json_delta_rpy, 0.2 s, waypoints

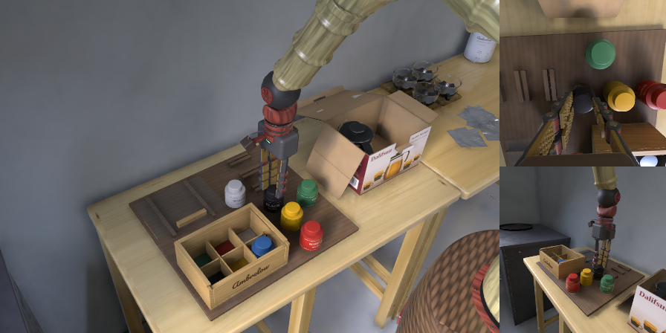R 599 -106 834, 0 1 -100, -96 28 0, 34. Camera 144 580 1640, 45 -58 -67, -78 -62 1

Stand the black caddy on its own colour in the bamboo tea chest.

{"arm": {"position": {"x": 1.2, "y": -0.1, "z": 10.2}, "rotation": {"roll": 0.0, "pitch": 0.1, "yaw": -1.0}, "grip": 0.22}}
